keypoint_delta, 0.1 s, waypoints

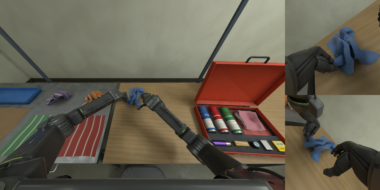R 10 557 421, -5 98 20, -25 -21 95, 50, tips 13 8 105, 18 70 105, 4 71 105, -10 71 102, -23 72 92. L -128 616 475, 17 98 0, 1 0 -100, 0, tips 11 -33 106, 17 -42 106, 4 -40 107, -10 -38 102, -24 -40 92. Base. Head 0 49. Camera 636, 0 75 66, 100 0 0

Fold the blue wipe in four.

R500500500499499504501501496t500500500i500500500m500500500r500500500l500499500 L486490496499500502499500502t503483494i499509497m500505497r500500500l500500500 E501500
